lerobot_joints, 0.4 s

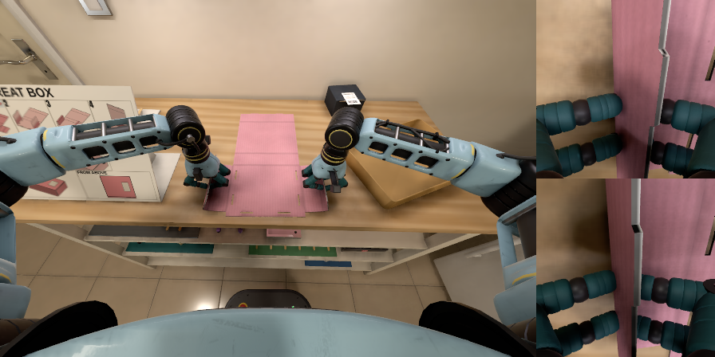R joints 76 47 -84 111 79 -89 -25, 435 -157 7, 1 0 -100, 2 100 0, 0, tips 19 -13 106, 19 4 102, -19 4 102, -19 -12 104. L joints 89 49 -98 110 -94 82 -28, 439 172 8, 0 0 -100, -1 -100 0, 2, tips 19 8 105, 19 -10 103, -19 -10 103, -19 7 104. Torso joints 654. Base. Head 0 54. Camera 124 0 484, 58 0 -81, 0 -100 0
{"right_j1.pos": 76.0, "right_j2.pos": 47.0, "right_j3.pos": -83.7, "right_j4.pos": 111.1, "right_j5.pos": 79.3, "right_j6.pos": -89.3, "right_j7.pos": -25.4, "right_grip.pos": 0, "right_thumb_x.pos": 18.5, "right_thumb_y.pos": -12.7, "right_thumb_z.pos": 105.9, "right_index_x.pos": 18.6, "right_index_y.pos": 3.6, "right_index_z.pos": 101.7, "right_middle_x.pos": -18.6, "right_middle_y.pos": 4.0, "right_middle_z.pos": 101.8, "right_ring_x.pos": -18.6, "right_ring_y.pos": -11.8, "right_ring_z.pos": 104.0, "left_j1.pos": 88.8, "left_j2.pos": 49.0, "left_j3.pos": -98.1, "left_j4.pos": 110.5, "left_j5.pos": -94.0, "left_j6.pos": 81.6, "left_j7.pos": -28.5, "left_grip.pos": 1, "left_thumb_x.pos": 18.6, "left_thumb_y.pos": 7.8, "left_thumb_z.pos": 104.5, "left_index_x.pos": 18.6, "left_index_y.pos": -9.9, "left_index_z.pos": 102.7, "left_middle_x.pos": -18.6, "left_middle_y.pos": -10.0, "left_middle_z.pos": 103.0, "left_ring_x.pos": -18.6, "left_ring_y.pos": 6.6, "left_ring_z.pos": 103.9, "t1.pos": 653.7, "forward.pos": 0.0, "left.pos": 0.0, "turn_left.pos": 0.0, "pan.pos": 0.1, "tilt.pos": 54.4}

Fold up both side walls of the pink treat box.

{"right_j1.pos": 78.8, "right_j2.pos": 34.9, "right_j3.pos": -88.2, "right_j4.pos": 105.3, "right_j5.pos": 75.9, "right_j6.pos": -99.3, "right_j7.pos": -18.8, "right_grip.pos": 0, "right_thumb_x.pos": 18.5, "right_thumb_y.pos": -6.6, "right_thumb_z.pos": 100.6, "right_index_x.pos": 18.6, "right_index_y.pos": 0.7, "right_index_z.pos": 99.4, "right_middle_x.pos": -18.6, "right_middle_y.pos": 0.0, "right_middle_z.pos": 97.7, "right_ring_x.pos": -18.6, "right_ring_y.pos": -1.6, "right_ring_z.pos": 97.5, "left_j1.pos": 90.5, "left_j2.pos": 36.9, "left_j3.pos": -101.3, "left_j4.pos": 106.5, "left_j5.pos": -97.5, "left_j6.pos": 90.4, "left_j7.pos": -20.6, "left_grip.pos": 0, "left_thumb_x.pos": 18.6, "left_thumb_y.pos": 6.6, "left_thumb_z.pos": 101.4, "left_index_x.pos": 18.6, "left_index_y.pos": -1.9, "left_index_z.pos": 97.9, "left_middle_x.pos": -18.6, "left_middle_y.pos": -1.8, "left_middle_z.pos": 97.2, "left_ring_x.pos": -18.6, "left_ring_y.pos": 0.4, "left_ring_z.pos": 97.4, "t1.pos": 653.1, "forward.pos": -0.1, "left.pos": -0.1, "turn_left.pos": 0.0, "pan.pos": 0.1, "tilt.pos": 54.4}
